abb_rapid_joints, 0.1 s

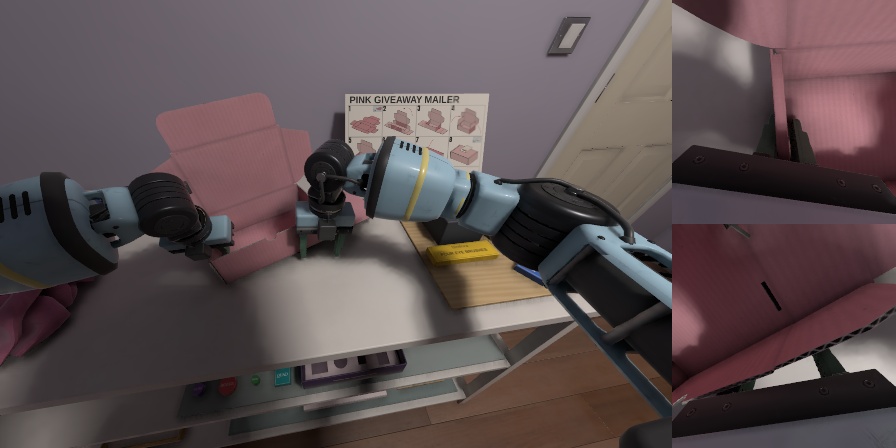R joints 122 17 -84 80 -92 88 -117, 582 -34 22, 3 12 -99, 0 -99 -12, 65. L joints 128 39 -96 101 67 -75 68, 623 193 20, 43 3 -90, 5 -100 -1, 18. Torso joints 283. Base. Head -9 40. Camera 233 -13 393, 76 -12 -64, -16 -99 0
T_ROB_R: MoveAbsJ [121.6,16.7,-83.5,79.9,-92.2,87.9,-117.1], vmax, fine, tool0;
T_ROB_R: g_MoveTo 64.6;
T_ROB_L: MoveAbsJ [127.5,39.5,-95.7,100.8,67.4,-75.4,67.9], vmax, fine, tool0;
T_ROB_L: g_MoveTo 17.7;
Set_torso [282.7];
Set_base [0.0,0.0,0.0];
Set_head [-9.3,40.1];

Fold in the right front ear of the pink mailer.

T_ROB_R: MoveAbsJ [121.8,13.1,-84.6,77.9,-90.7,86.9,-114.7], vmax, fine, tool0;
T_ROB_R: g_MoveTo 61.6;
T_ROB_L: MoveAbsJ [125.6,40.3,-96.7,102.6,63.0,-71.5,68.6], vmax, fine, tool0;
T_ROB_L: g_MoveTo 12.4;
Set_head [-9.1,40.1];
